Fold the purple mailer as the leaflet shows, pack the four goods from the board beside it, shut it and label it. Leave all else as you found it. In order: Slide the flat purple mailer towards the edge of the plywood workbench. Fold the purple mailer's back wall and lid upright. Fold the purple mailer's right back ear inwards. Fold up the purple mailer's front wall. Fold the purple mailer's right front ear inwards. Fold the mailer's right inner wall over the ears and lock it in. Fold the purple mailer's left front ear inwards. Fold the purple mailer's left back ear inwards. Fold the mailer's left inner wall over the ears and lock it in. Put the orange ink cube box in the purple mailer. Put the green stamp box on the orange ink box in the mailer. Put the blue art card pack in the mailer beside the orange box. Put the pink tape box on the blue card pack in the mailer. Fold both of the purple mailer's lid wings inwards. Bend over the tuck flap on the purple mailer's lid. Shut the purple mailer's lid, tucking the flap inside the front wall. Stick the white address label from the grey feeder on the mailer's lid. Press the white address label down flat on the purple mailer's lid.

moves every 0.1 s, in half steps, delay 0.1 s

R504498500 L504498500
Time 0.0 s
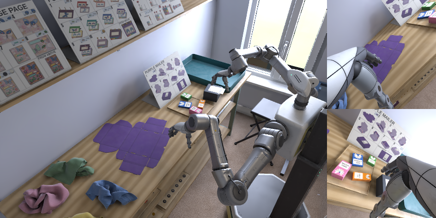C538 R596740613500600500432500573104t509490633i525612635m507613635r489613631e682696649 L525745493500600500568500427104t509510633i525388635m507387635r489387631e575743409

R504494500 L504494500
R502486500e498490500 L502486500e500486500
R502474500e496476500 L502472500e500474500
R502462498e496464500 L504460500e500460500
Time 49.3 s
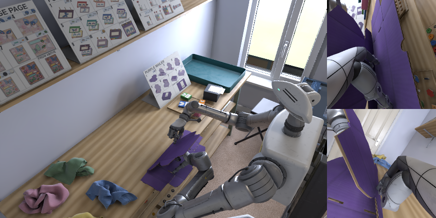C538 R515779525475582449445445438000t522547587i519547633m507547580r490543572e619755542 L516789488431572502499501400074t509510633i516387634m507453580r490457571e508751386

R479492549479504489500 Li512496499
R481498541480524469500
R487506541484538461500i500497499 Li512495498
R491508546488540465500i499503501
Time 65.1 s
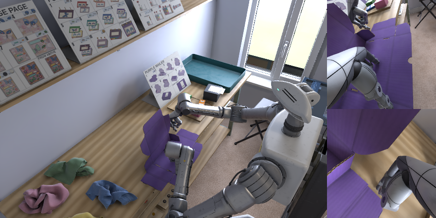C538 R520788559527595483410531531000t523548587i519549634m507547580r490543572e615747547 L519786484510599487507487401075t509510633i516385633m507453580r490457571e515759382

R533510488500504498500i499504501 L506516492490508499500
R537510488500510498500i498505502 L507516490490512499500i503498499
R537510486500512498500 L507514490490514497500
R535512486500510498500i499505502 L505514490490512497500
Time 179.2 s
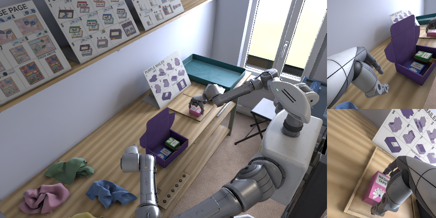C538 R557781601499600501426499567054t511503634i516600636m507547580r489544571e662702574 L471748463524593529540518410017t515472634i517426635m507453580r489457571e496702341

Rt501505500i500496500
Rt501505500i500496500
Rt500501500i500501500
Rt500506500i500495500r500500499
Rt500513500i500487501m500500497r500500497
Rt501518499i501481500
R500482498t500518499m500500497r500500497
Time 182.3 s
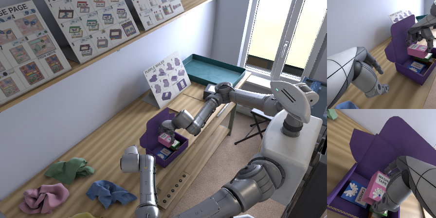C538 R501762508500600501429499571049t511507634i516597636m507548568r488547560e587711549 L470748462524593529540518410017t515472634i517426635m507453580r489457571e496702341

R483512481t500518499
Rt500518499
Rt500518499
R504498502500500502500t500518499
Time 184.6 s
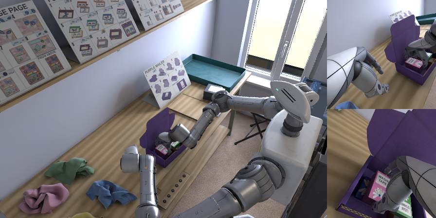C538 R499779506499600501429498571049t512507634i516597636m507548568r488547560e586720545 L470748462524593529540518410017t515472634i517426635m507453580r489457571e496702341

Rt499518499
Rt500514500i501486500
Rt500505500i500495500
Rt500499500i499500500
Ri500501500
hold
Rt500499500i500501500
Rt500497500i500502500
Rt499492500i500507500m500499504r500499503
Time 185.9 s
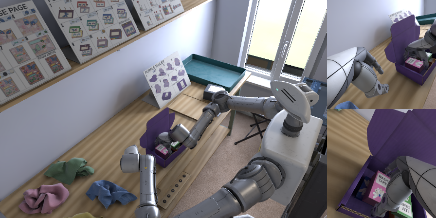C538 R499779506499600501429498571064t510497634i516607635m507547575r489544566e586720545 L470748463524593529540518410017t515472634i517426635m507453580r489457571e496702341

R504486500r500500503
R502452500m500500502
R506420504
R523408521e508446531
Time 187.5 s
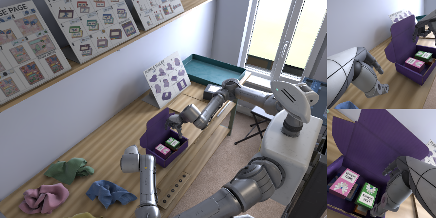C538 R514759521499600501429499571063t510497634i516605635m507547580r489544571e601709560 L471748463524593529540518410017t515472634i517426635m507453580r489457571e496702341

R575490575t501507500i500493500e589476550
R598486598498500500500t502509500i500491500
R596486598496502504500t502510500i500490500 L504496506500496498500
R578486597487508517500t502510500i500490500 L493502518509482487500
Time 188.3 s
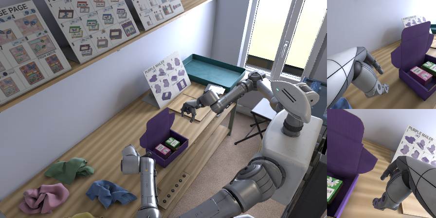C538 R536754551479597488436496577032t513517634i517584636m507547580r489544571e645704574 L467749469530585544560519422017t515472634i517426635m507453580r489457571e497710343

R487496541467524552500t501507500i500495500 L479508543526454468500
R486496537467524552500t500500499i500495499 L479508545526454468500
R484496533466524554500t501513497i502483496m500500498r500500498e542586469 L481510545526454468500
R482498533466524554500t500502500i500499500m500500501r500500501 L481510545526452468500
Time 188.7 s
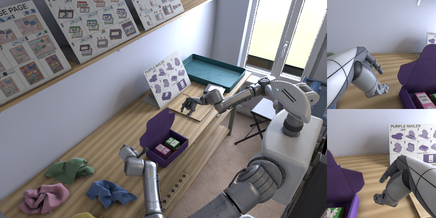C538 R533752560445579474451495587019t514525634i516575635m507547580r489544571e660714572 L462750478531568567584513448017t515472634i517426635m507453580r489457571e501730349

R482498531469522550500t500505499i500497499m499500500r500500501 L483508541526454470500
R491502519480516533500t499496501i499508502m500500501 L490506525517470481500
L497500510
R498498498500502506500
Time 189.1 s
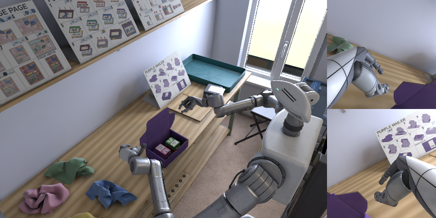C538 R529751566420551470465501594014t515529634i517571635m507547580r489544571e666733563 L458751487521550584597500475017t515472634i517426635m507453580r489457571e511751362

hold
hold
hold
hold
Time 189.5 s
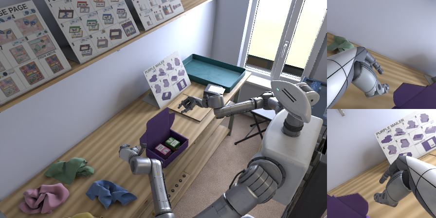C538 R528751566419550470465500594017t515527634i516574636m507547580r489544571e666734563 L458751487521550584597500476017t515472634i517426635m507453580r489457571e511751362

R500498496 L502498500
R498498494 L500496502
hold
hold
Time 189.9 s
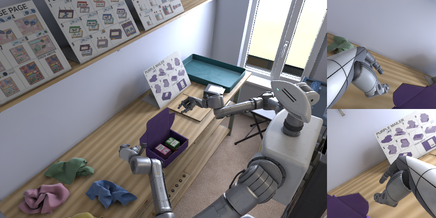C538 R528751566419550470466500594017t515527634i516574636m507547580r489544571e666734563 L458751488521550584597500476017t515472634i517426635m507453580r489457571e511751363

hold
hold
R495498488 L514498507500498498500
R486498475500498500500 L525500514
R480498469e472508500 L529500518500498500500
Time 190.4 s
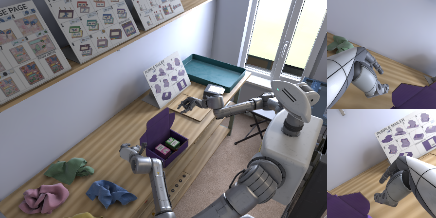C538 R527751564419550470465500594017t515527634i516574636m507547580r489544571e665735563 L460751489521550584597500476017t515472634i517426635m507453580r489457571e512752363

R480498471500498500500 L529498518500498500500
R480498471500498500500 L529498520
R478498471 L527498522502498500500
R478498471 L525498524
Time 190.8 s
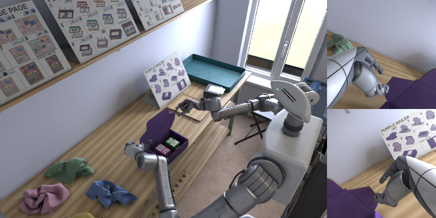C538 R523751558419550469464500593017t515527634i516574636m507547580r489544571e660737562 L465751493520550584597499478017t515472634i517426635m507453580r489457571e514756367

R476498472 L523498523
R476498472 L523498523
R478498475e468506498 L523498521
R487498483e478500501 L515498513
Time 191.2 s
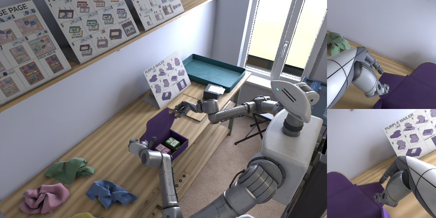C538 R517751552419550469464500593017t515527634i516574636m507547580r489544571e652740561 L470751499519550585598500478017t515472634i517426635m507453580r489457571e517760374

Re490498501
hold
L502498498
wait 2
Rt501503500i500496500 Lt500498500i499502500
Rt501505500i500494500 Lt501496500i500503500
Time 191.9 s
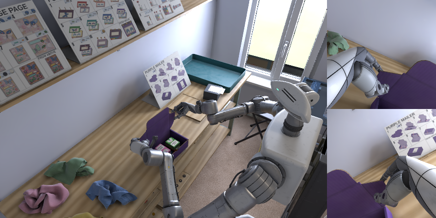C538 R516751552419550469464500593017t515527634i516574636m507547580r489544571e652740561 L471751499519550585598500478017t515472634i517426635m507453580r489457571e517760374

Ri500494500 Li500504500
Rt500504501i500494500 Lt500497500i500504500
Rt500503501i500494500 Lt500497500i500504500
Rt501504500i501494500 Li500504500
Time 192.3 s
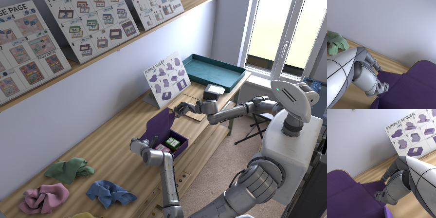C538 R516751552419550469464500593007t516533635i517566636m507547580r489544571e652740561 L471751499519550585598500478010t516468634i516430635m507453580r489457571e517760374

Rt501506500i501493500 Lt500497500i500504500
Rt501506500i501493500 Lt500497500i500504500
Rt501505500i500499499 Li500504500
R500498496t501506500 Lt500497500i500504500
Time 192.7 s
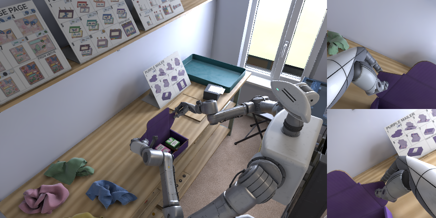C538 R516751552419550469464500593000t517539635i518559637m507547580r489544571e652740561 L471751499519550585598500478004t516464634i517435635m507453580r489457571e517760374

Rt501508497i502490497 Lt500497500i500504500
Rt502521491i505474490m500500497r500500497 Lt500497500i500505500
Rt504532483i508461479 Lt501497500i501505500
Rt505538479i508461476m500500496r500500497 Lt501497501i501506500
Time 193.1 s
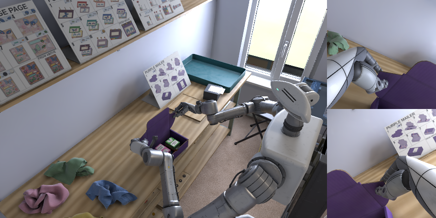C538 R516751552419550469464500593000t517542634i518555635m507547578r489544570e651740561 L471751499519550585598500478000t517461634i517439636m507453580r489457571e517760374

Rt505538479i508463477m500500497r500500497 Lt500497501i500500499
R502496498500500500500t505537479m500500497r500500497 Lt500499500i500501499
Rt505537480m500500497r500500497 Lt502486494i503516493m500500499r500499499
Rt504537480m500500497r500501497 Lt503472487i506531486m500500496r500500497
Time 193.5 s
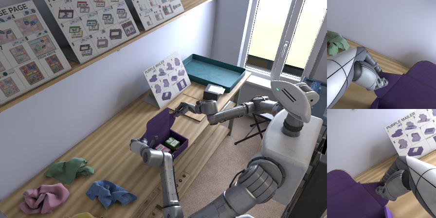C538 R516751551419550468464500593000t517543634i518555635m507547575r489544566e652740561 L471751499519550585598500478000t517459635i517441636m507453580r489457571e517760374

R502498500t504537480m500500497r500501497 Lt505463479i508539477
Rt505537480m500500497r500501497 Lt505464480m500500497r500500497
Rt505537480m500500497 Lt505463480i508536478m500500497r500500497e484486493
Rt505537480m500501498r500501498 Lt505463480m500500497r500500497e467466480
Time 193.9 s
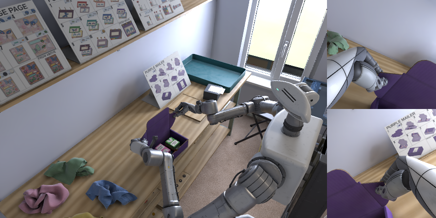C538 R516751552419550468463500593000t517543634i518555635m507547571r489545562e652740561 L471751499519550585598500478000t517457634i518445635m507453576r489457568e517760374

Rt505537480m500501498 Lt505463480m500500497r500499497e458452473
Rt505537480m500501499r500502499 Lt505463480m500500497r500499497e457448475
R505498492500508500500t505537480m500501499 L506498494500492500500t505463480m500500497r500499497e481476489
R509498487500522500500t505537480 L517498491500478500500t505463480m500500497r500499497e513518511
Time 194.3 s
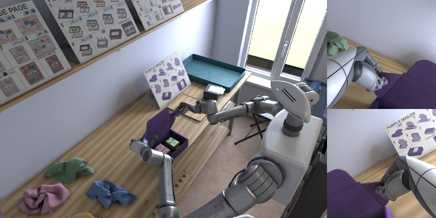C538 R516751552419550469464500593000t517543634i518555635m507548568r489547560e651741560 L471751499519550585598500479000t517457634i518445635m507453572r489456563e510751369

R511498481500534500500t504537480 L525498490500468500500t505463480m500499497e538548529
R512498477500536500500t505537480 L527498490500464500500t505463480r500499499e547554541
R508498474500536500500t505537480 L526498494500464500500t505463480m500499498r500498499e547550547
R506500474500536500500t505537480 L526500498500464500500t505463480e547544555
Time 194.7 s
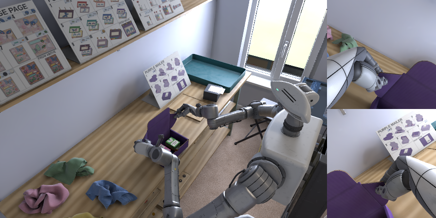C538 R518751549415550486485501599000t517543634i518555635m507549568r489547560e645750554 L474751497500550587600500500000t517457634i518445635m507452568r489454561e518761375

R504500472502536500500t504536480 L528500502500464500500t505464480e544540561
R500498470502536500500t504536480 L530498504500464500500t504464480e542534565
R496498468500536500500t504536481 L530498508502464500500t504464480e542530571
R494498468500536500500t504536481e424540435 L529498510502464500500t504465480i508537477e539522573
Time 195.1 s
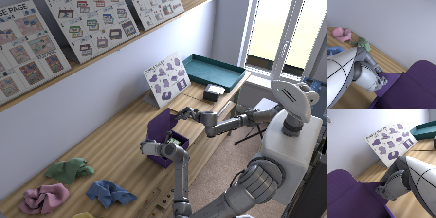C538 R519751546414550506507500600000t517543633i518556635m507549568r489547560e637756547 L477751497481550584598500522000t517456633i518444635m507451567r489453560e524766383

R492498469500532500500t504535481e430540429 L529498514500468500500t504465481
R488498469500526500500t504535481e440532434 L529498518500476500500t504465481
R486498469500516500500t504536481e451522447 L529496520500486500500t504465480
R484498471t504536481e465516458 L525498522500494498500t504465480e502496534
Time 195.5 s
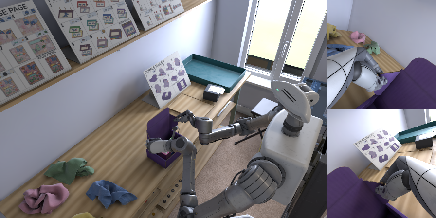C538 R518751541418550526531500595000t517543633i518556635m507549568r489547560e622764532 L482751499461550578589500545000t517457633i518444635m507451567r489453560e532770397

R485498477500502500500t504536480e478512471 L521498519t504464480e493492522
R489500485t504536480 Lt504464480
Rt504536480 L509498509500502500500t504464481
Rt504535481i509461476 L507498508t504465481
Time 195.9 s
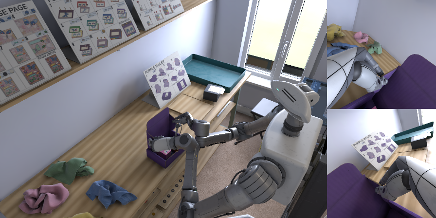C538 R517751539419551529534500594000t517543634i518557636m507549568r489547560e620766529 L484751500459550576588499547000t517457633i518443636m507451567r489453560e531769399

Rt504535481 Lt504465481
Rt503534482i508462478 Lt504466482i508537478
R495500490500490502500t502517493i504481492 L510498507500510500500t501483493i503519492
R497498486500482502500t500499500i500499500 L514498505500518500500t500500499i500500501
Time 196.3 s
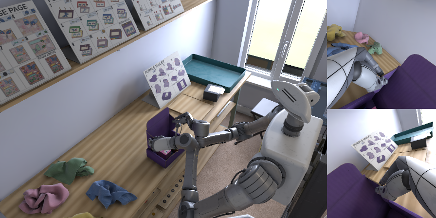C538 R517751539419550530534499594000t517543634i518557636m507549568r489547560e620766529 L484751500458550576588500548000t517457633i518443636m507451567r489453560e531769399

R497498484498478500500i500500499 L516498503500522500500t500501500i499500500
R501500486498478500500t500499500 L516496501502524500500
R501500488500478500500i501497499 L512498503502522500500t500501500i500505498
R499498488500478502500t500499500i501497499 L512498503500522500500i500505498e482492473
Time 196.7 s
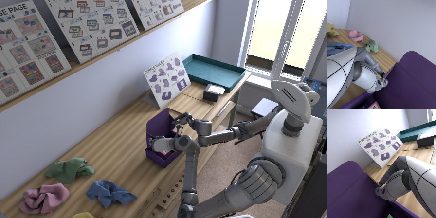C538 R517751536416550519522500598000t517541634i517563637m507549568r489547560e625766532 L486751501469550581593500536000t517460634i517435638m507451567r489453560e530769393

R497498488500478502500t499496499i500500498m500500501r500499501 L512498505500520498500t500504500i500502497m500500501r500501501e482490475
R495498488500480500500t499492499i500503497m500498504r500498505 L512498505500520500500t499508500i500499496m500501505r500502505
R495498488500478500500t498488500i500506497m500498508r500497507e518486525 L512498507500522500500t498512500i500496496r500501505
R497498488500476500500t498487500i500508497m500499505r500498507e522486529 L512498507500524500500t498512500i500493497m500501508r500501506
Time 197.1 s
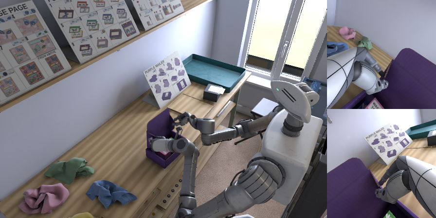C538 R516751534414550508510500600006t516536633i516568636m507548569r489546562e628765534 L488751502478550584597500525006t516464634i516431636m507452569r489454562e527768389

R508498493500482500500t498490501i500508498r500499505e527490522 L510498495500518500500t499509500i500492497m500500505r500501506
R528498496500494500500t499496500i500505498m500500502r500500504e529500510 L510500475t499504500i500495498m500499504
R544500505500496502500i501501499m500500506e547498513 L503500456500506500500i501499500m500500504r500501503
R553500515500488502500i501499500r500500501 L491500445500512500500
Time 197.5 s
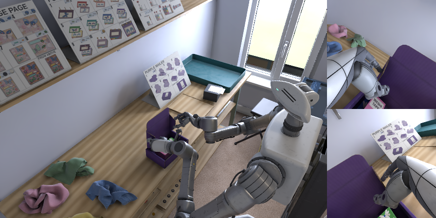C538 R517751533414551499499500600025t514523634i516582633m507547575r489544570e634763538 L490751501488550586599500514024t514476634i516419632m507452577r489456569e525767383

R550500531500474500500i501497501 L475500446500524500500i501502502r500501501
R541500547500462500500i500497502 L459500453500538500500i500503502e451442393
R524500560500452500500i500497502 L444500466500548500500e431412395
R508498569500446500500 L433498480500554500500e417386413
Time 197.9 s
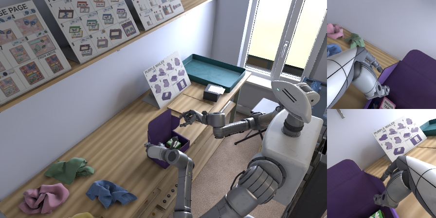C538 R527751538415550485483500599024t514524634i517580634m507547580r489544571e651758547 L487751491502550586600500498024t514477634i517420634m507453580r489457571e520762366

R496498570500442500500 L430498494500558500500
R488496567500442500500 L434496504500560500500
R485494553500452502500 L445494507502548500500
R486494537500468502500 L460492505502530500500
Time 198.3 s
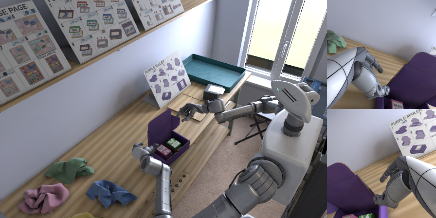C538 R526752551429551451443500582023t514524634i517578635m507547580r489544571e664731565 L474752490539550577589500455023t514477634i516422635m507453580r489457571e499728354

R489496519502478502500 L480496507500520500500
R489496513502482500500 L487496509500518502500
R487498511502484500500 L493498516500518502500
R485500513502484500500 L497504522500520500500
